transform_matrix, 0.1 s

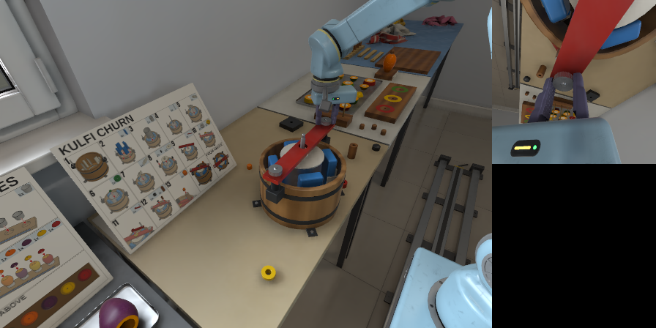R 499 -220 200, 0 0 -100, 78 63 0, 29. Base. Camera 243 393 564, 52 -59 -62, -78 -62 -6
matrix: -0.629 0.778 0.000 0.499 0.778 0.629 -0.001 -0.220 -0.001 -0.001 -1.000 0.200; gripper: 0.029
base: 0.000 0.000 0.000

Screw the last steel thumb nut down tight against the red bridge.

matrix: -0.198 0.980 -0.001 0.500 0.980 0.198 -0.001 -0.227 -0.001 -0.001 -1.000 0.199; gripper: 0.019
